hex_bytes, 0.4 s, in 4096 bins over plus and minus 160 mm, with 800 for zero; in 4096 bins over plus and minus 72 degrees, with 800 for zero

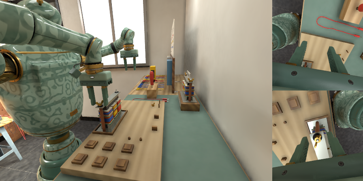R -158 185 482, 0 100 1, -97 -1 24, 44. L -45 110 885, 0 100 -1, 98 -1 -22, 48. Base. Camera 348, -2 29 96, 100 7 0

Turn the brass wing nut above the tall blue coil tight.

7FB7FF7F58068042AA9978008008008008008008FD800800800
